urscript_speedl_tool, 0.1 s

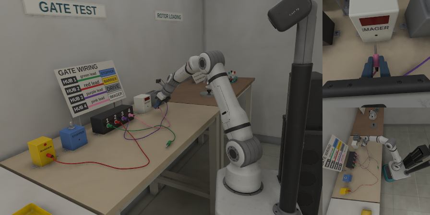R -62 415 1402, -53 78 33, 53 1 85, 14. Base. Camera 463, -2 29 96, 100 8 0

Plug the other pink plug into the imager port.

speedl(in_tool([0.058, 0.022, 0.045, -0.05, 0.07, -0.04]), a=5)
rq_move(255)
set_base([0.000, 0.000, 0.00])
